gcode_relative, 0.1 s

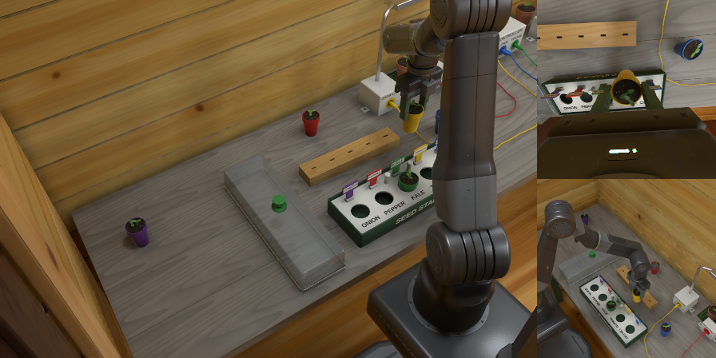R 483 -259 196, 1 -1 -100, 1 -100 1, 52. Base. Camera -254 555 1077, 61 -31 -73, -51 -86 -6

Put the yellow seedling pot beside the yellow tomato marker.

G91 G1 X-22.8 Y0.4 Z8.1 A0.0 B0.0 C0.0 S49.7
